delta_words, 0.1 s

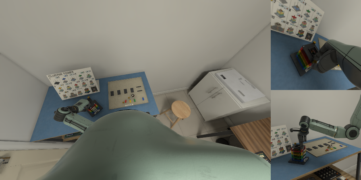R -441 783 292, 0 100 0, 22 -1 98, 5, tips 19 39 149, 21 72 150, 8 54 76, -13 51 67. Base. Camera 941, 0 85 53, 100 0 0

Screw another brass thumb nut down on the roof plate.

R right 1 ccw 20t501500500i500500500m500499501r500500500 B500500500
